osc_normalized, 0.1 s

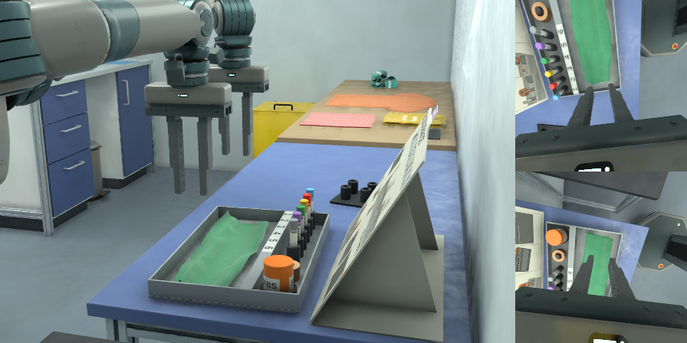R 567 -5 182, 0 0 -100, -100 -5 0, 32. L 555 259 182, 0 0 -100, -100 -5 0, 32. Base. Camera 940 -888 472, -27 92 -27, 96 28 -1

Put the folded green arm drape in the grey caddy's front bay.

done
